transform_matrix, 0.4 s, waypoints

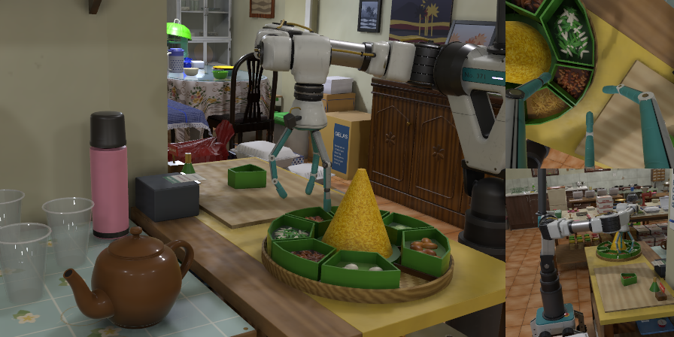R 554 -89 84, 0 -3 -100, -6 -100 3, 95, tips 0 -90 199, 31 17 200, -31 18 200. Base. Camera 1340 881 463, -54 -80 -25, -83 56 3
matrix: 0.998 -0.059 0.005 0.554 -0.059 -0.998 -0.028 -0.089 0.006 0.027 -1.000 0.084; gripper: 0.095; thumb: 0.000 -0.090 0.199; index: 0.031 0.017 0.200; middle: -0.031 0.018 0.200
base: 0.000 0.000 0.000

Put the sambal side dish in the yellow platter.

matrix: 0.855 -0.519 -0.004 0.519 -0.519 -0.855 -0.016 -0.193 0.004 0.016 -1.000 0.103; index: 0.032 0.017 0.200; middle: -0.031 0.018 0.199
